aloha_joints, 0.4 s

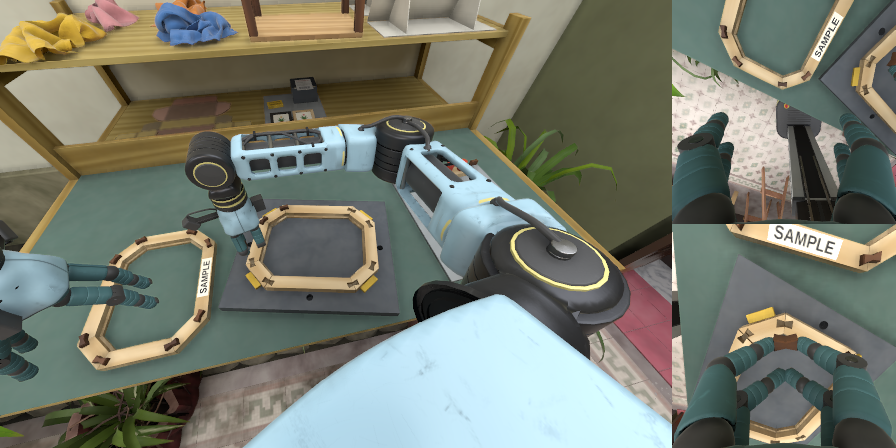R joints 81 31 -83 98 83 -93 78, 466 -86 979, -1 0 -100, 98 -20 -1, 19, tips 18 -16 131, 19 19 131, -19 7 127, -19 -4 127. L joints 105 49 -86 120 -74 98 -18, 385 147 1105, 0 0 -100, 0 -100 0, 112, tips 19 66 131, 19 -66 131, -19 -66 131, -19 66 131. Torso joints 734. Base. Head -39 52. Camera 114 -47 1428, 48 -39 -79, -62 -78 0
[1.825, 0.854, -1.496, 2.092, -1.292, 1.715, -0.306, 1.00, 0.019, 0.066, 0.131, 0.019, -0.066, 0.131, -0.019, -0.066, 0.131, -0.019, 0.066, 0.131, 1.412, 0.544, -1.447, 1.716, 1.446, -1.631, 1.362, 0.17, 0.018, -0.016, 0.131, 0.019, 0.019, 0.131, -0.019, 0.007, 0.127, -0.019, -0.004, 0.127, 0.734, 0.000, 0.000, 0.000, -0.673, 0.902]

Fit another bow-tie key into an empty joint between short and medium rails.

[1.825, 0.853, -1.496, 2.091, -1.292, 1.715, -0.307, 1.00, 0.019, 0.066, 0.131, 0.019, -0.066, 0.131, -0.019, -0.066, 0.131, -0.019, 0.066, 0.131, 1.353, 0.537, -1.480, 1.692, 1.391, -1.575, 1.349, 0.04, 0.018, -0.001, 0.125, 0.019, -0.005, 0.121, -0.019, -0.004, 0.121, -0.019, 0.007, 0.121, 0.734, 0.000, 0.000, 0.000, -0.673, 0.902]
